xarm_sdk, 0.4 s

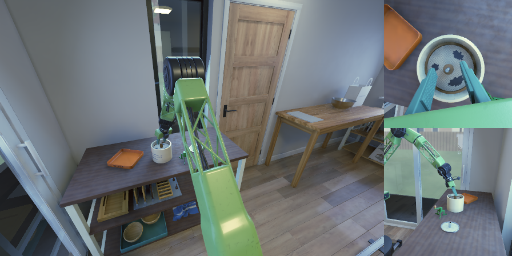R 980 55 1004, 40 17 -90, 40 -92 0, 48. Camera 26 163 1578, 84 -31 -44, -35 -94 0
arm.set_servo_cartesian([980.3, 54.8, 1004.3, 179.9, -25.5, 23.5])
arm.set_gripper_position(390)

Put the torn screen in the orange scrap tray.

arm.set_servo_cartesian([985.8, 57.6, 970.0, 179.9, -25.6, 23.5])
